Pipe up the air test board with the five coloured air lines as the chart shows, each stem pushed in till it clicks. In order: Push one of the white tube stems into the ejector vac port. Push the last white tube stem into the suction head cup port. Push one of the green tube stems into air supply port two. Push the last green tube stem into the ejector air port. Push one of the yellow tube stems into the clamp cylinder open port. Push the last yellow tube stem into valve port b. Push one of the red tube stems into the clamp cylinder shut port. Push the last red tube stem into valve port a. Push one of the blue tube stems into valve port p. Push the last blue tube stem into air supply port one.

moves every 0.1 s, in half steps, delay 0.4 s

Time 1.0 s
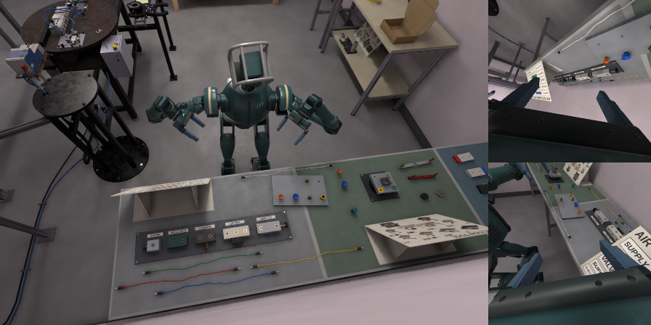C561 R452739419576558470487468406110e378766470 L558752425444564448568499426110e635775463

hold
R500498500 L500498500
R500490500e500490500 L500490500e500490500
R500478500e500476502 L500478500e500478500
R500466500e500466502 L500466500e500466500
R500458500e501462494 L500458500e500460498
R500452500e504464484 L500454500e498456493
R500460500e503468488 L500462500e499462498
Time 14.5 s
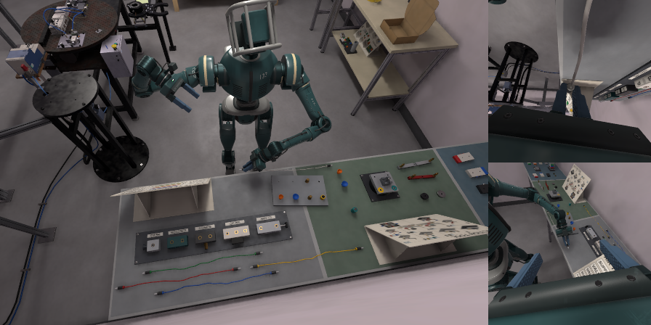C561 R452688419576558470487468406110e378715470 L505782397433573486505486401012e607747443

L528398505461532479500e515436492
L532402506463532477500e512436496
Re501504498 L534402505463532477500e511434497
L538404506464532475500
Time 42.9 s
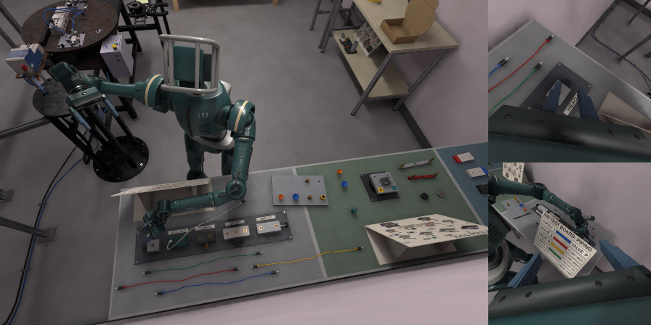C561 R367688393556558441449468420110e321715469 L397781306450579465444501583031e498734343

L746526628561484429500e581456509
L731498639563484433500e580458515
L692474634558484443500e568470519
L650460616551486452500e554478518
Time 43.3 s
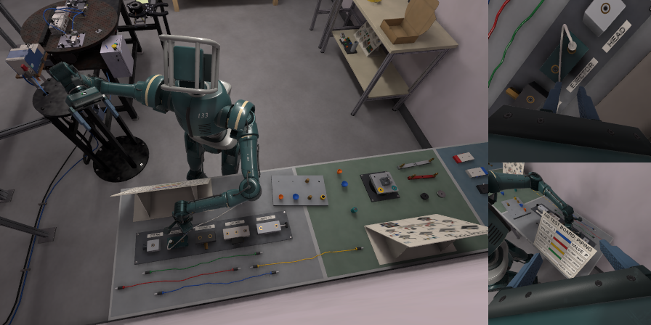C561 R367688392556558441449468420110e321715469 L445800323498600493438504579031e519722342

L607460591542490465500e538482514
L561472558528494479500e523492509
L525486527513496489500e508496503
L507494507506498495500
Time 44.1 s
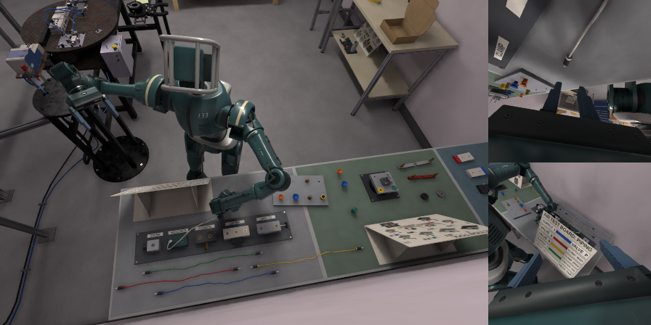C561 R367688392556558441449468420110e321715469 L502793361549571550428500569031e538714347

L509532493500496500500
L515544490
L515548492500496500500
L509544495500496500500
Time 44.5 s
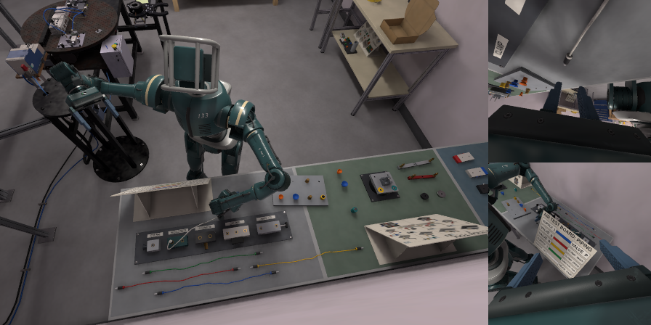C561 R367688392556558441449468420110e321715469 L502793361549571551428500569027e538714347

L506540495
L502534498
L502528500
L500518500
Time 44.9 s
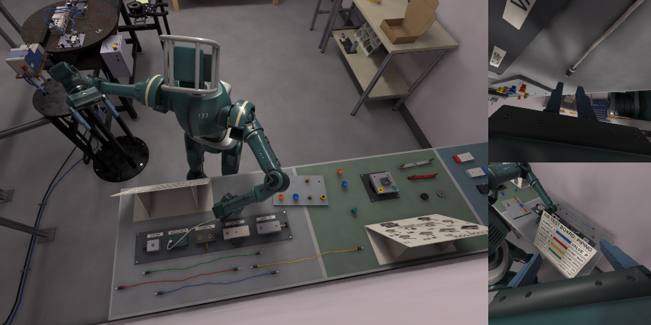C561 R367688392556558441449468420110e321715469 L505803359548570553426500567025e537719347

L500508500
hold
hold
L500506500498500502475
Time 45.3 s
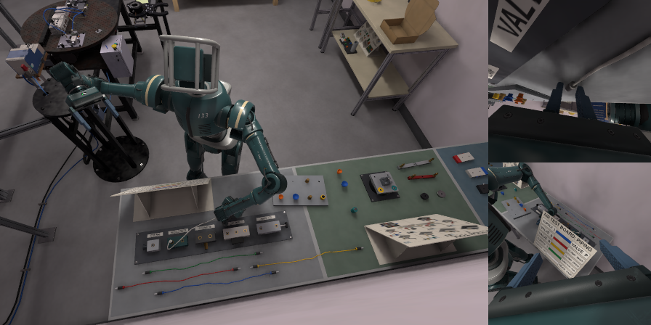C561 R367688392556558441449468420110e321715469 L506809359547570553426500567025e536722347

hold
hold
hold
hold
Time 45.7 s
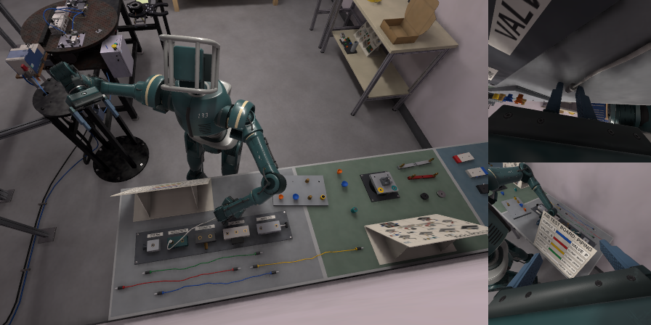C561 R367688393556558441449468420110e321715469 L506809359548570553426500567025e535722346

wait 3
L500480502
L498452502e514466502
L496422498
L487410493498500502500
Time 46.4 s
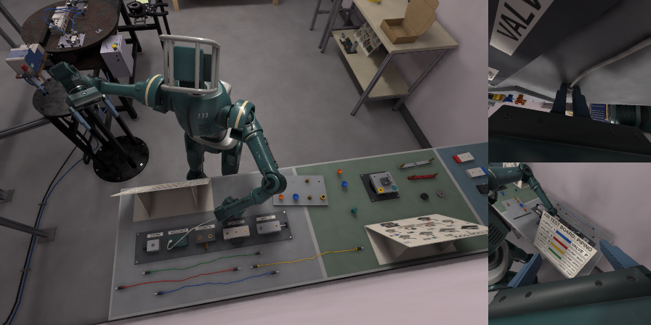C561 R367688393556558441449468420110e321715469 L506809359548571553426500567012e535722347

L453424475490504515500
L419446457481506526500
L399470445475508533500
L395486441475508533500
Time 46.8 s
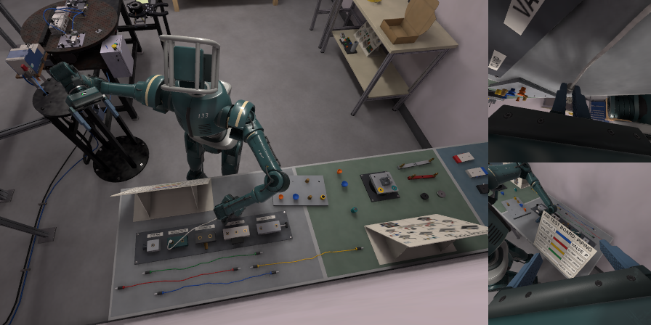C561 R367688392556558441449468420110e321715469 L505800359547571552426500567012e538716347

L408492448477508531500e468488487
L421494456479508527500e471490489
L419494455479508528500e473492491
L410494452479508530500
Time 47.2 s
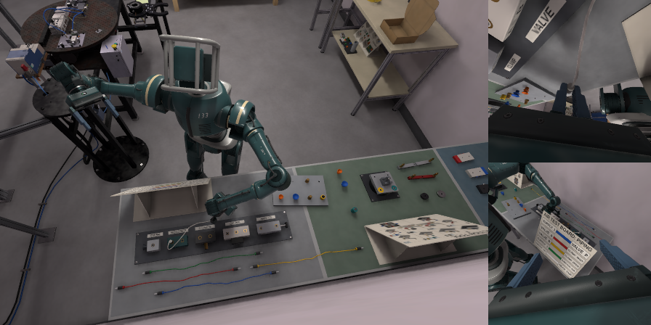C561 R367688393556558441449468420110e321715469 L490788351535584541429496570012e537710347

L414492453479506528500
L423492458481506526500
L417492455479506528500
L410490450477506529500
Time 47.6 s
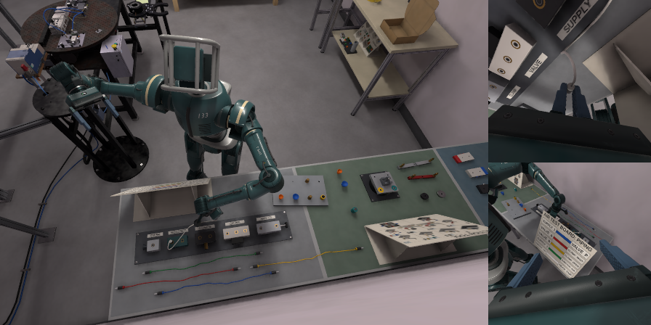C561 R367688393556558441449468420110e321715469 L468786339515596523435492576012e528708343

L414490453479506527500
L421490458481506526500e475504495
L419490455479508528500e471502495
L412488449477508529500
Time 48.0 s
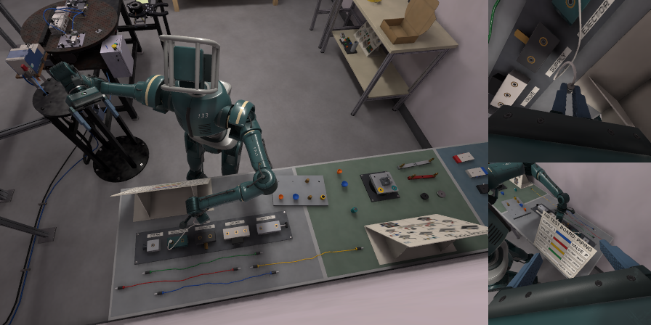C561 R367688393556558441449468420110e321715468 L452785330498600510440491580012e524709342

L416488453479506528500
L421488458479506527500
L417488455477506529500
L404486448475508531500
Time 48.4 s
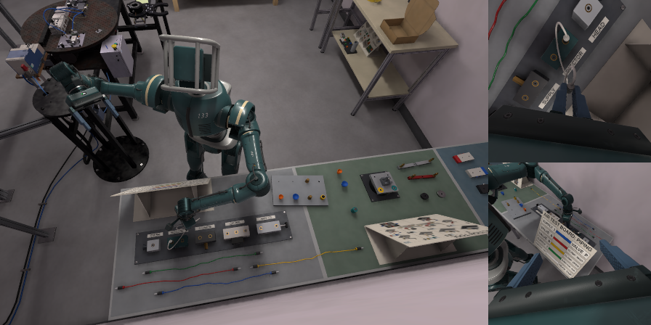C561 R367688393556558441449468420110e321715469 L431782319475597494447492584012e515711340

L395488443474510535500e446530500
L397496445474508535500e444534504
L429522462481504524500
L466544480489502513500
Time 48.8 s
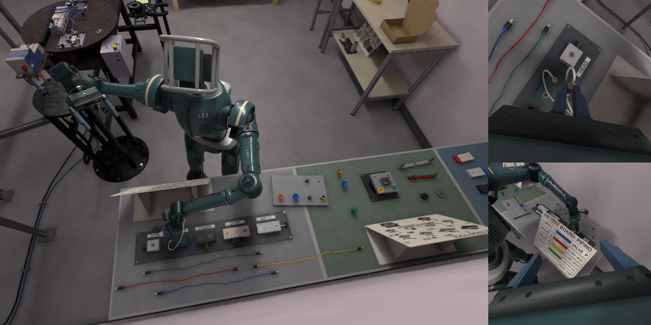C561 R367688393556558441449468420110e321715469 L412779309455587481453495588012e507715340

L489536491
hold
hold
hold
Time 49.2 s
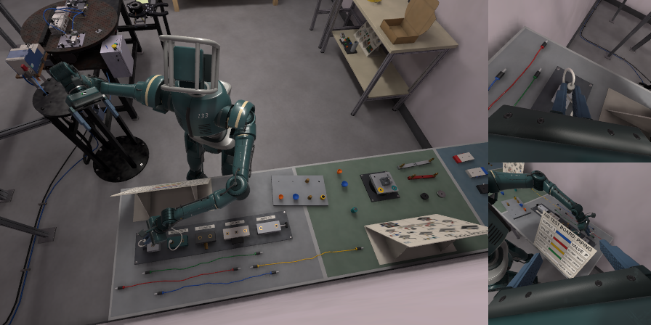C561 R367688392556558441449468420110e321715468 L394780300438573472458499591012e498721341

hold
hold
hold
L502500500
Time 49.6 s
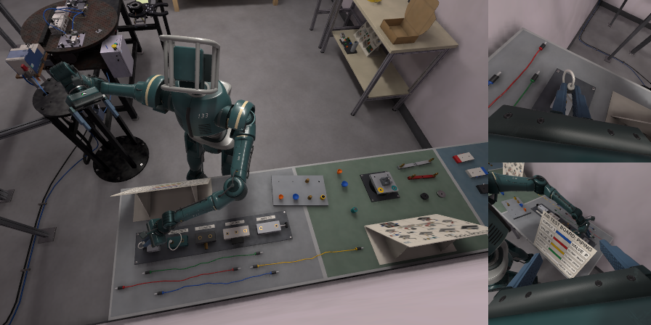C561 R367688392556558441449468420110e321715469 L393784299436571471458500591012e496725341

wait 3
L510520503
L521536508
L519540506
L508532503
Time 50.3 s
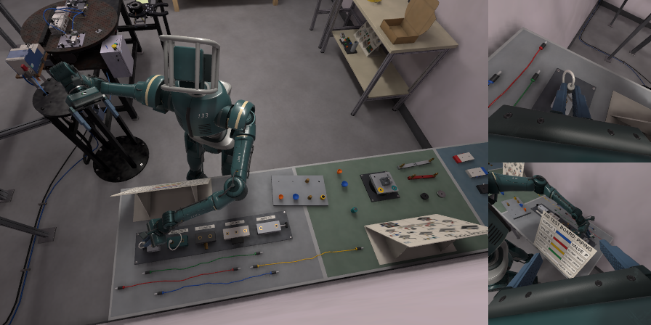C561 R367688392556558441449468420110e321715469 L393784299436571471458500591012e497725341

L502520502
hold
L500500500
hold
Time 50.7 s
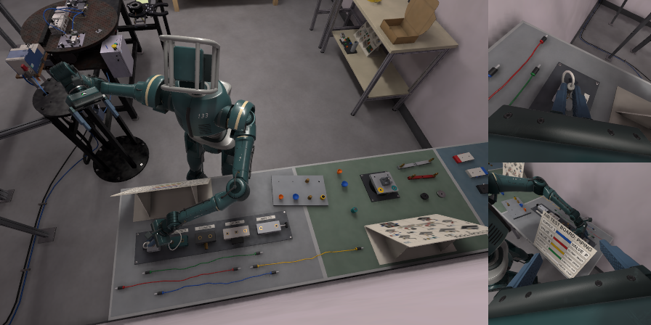C561 R367688392556558441449468420110e321715469 L396790300436571471458500591012e499728342

L500502500
L500508500
L500516500
L500518500
L500516500
L502510500
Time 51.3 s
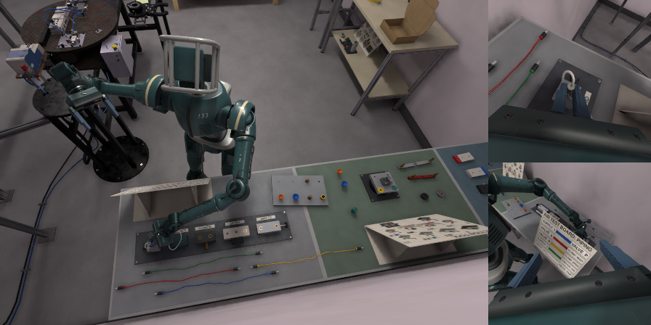C561 R367688392556558441449468420110e321715469 L397793301436571471458500591012e499729342

hold
L504504500500500498500
hold
hold
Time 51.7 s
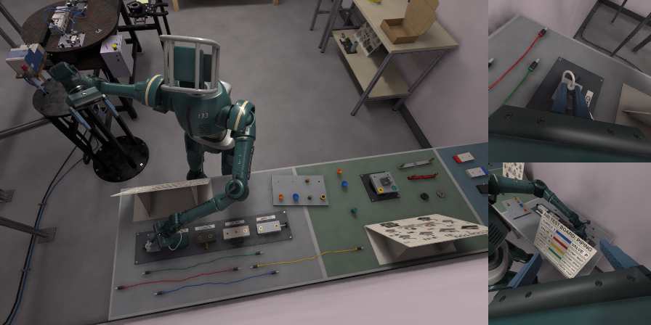C561 R367688392556558441449468420110e321715469 L396796301435571471458500591012e498731342

L504514500
L504522502e496504502
L506530501e494506503
L506530501
L508534501
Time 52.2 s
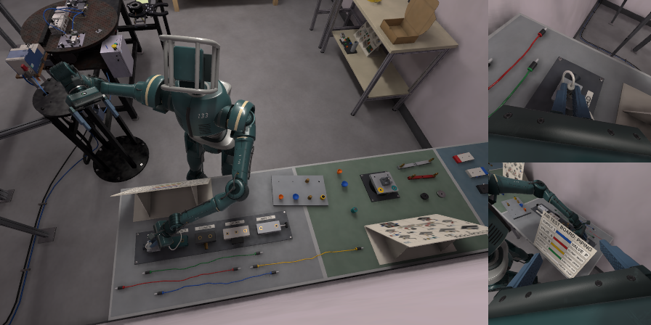C561 R367688393556558441449468420110e321715469 L396796301435570471459500591012e498732343

L510534503
L512536503
L513538505
L513540505
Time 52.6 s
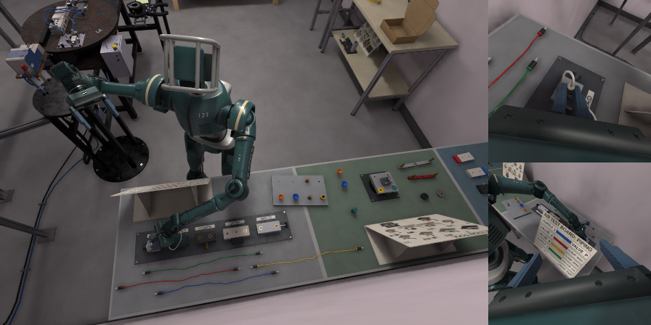C561 R367688393556558441449467420110e321715469 L396798301434569470459500591012e498732343

hold
hold
L510540503
L508542501
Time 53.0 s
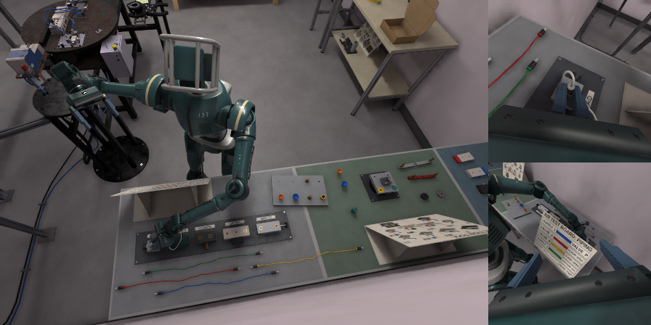C561 R367688393556558441449467420110e321715469 L396798301433567469459500591012e498733343

L504542500
L502544500
hold
hold
L506544501
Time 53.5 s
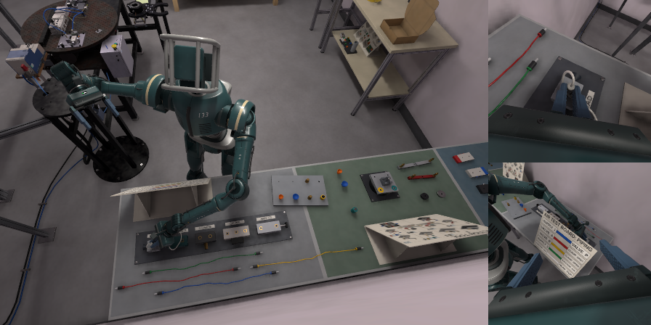C561 R367688393556558441449467420110e321715469 L396798301433568470459500591012e498733343

L510546503
L513548505
L515548506
hold
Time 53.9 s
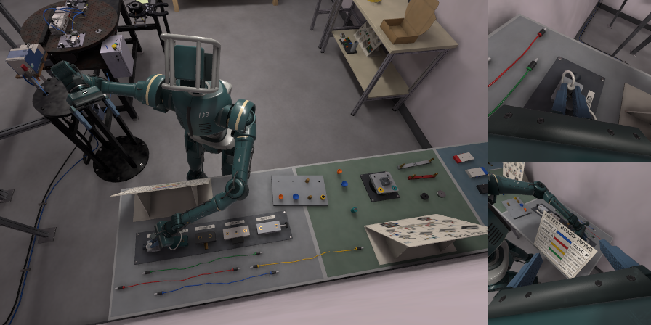C561 R367687393556558441449467420110e321715469 L396798301433568470459500591012e498733343

hold
hold
L511550507
L509552505
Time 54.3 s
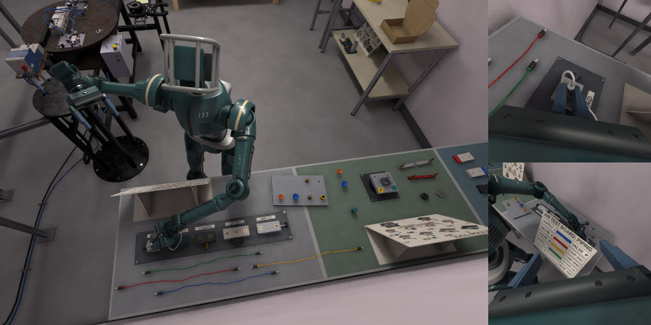C561 R367688393556558441449467420110e321715469 L396798301432567469459500591012e498733343

L506554503
L504554504
hold
L506554503
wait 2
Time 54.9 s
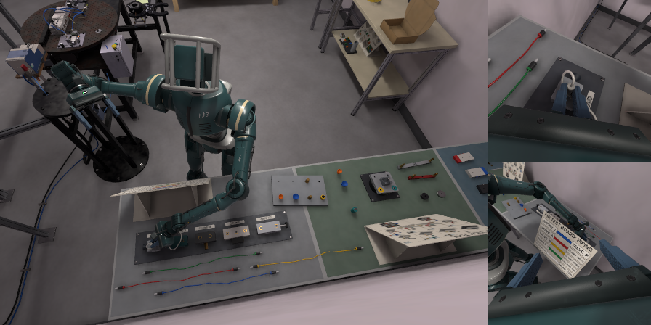C561 R367687394556558441449467420110e321715469 L396798301432567469459500591012e498733343

L506540501
L504524502
L504510502
L504496500
L502488500
L502480500
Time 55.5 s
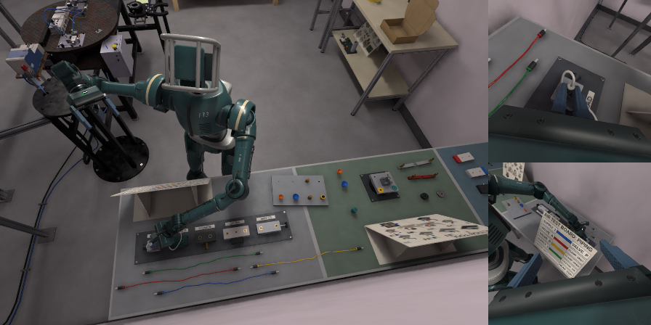C561 R367687393556558441449467420110e321715469 L396798301433567469459500591012e498733343

L504476500
L508476501
L515492504
L515502506e514492496
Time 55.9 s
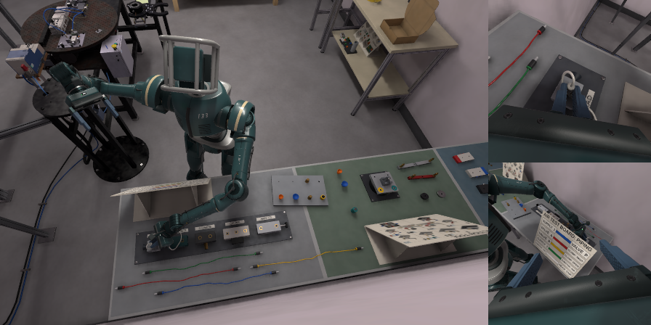C561 R367688392556558441449468420110e321715468 L396798301436571471459500591012e498732343

L515504508
L513500509
L502500502
L487500493
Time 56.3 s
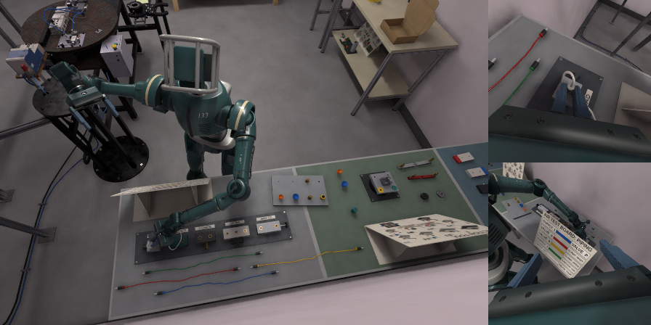C561 R367688393556558441449468420110e321715469 L398795301436571471458500591012e500730342

L479500490
L481498492
L489498495
hold
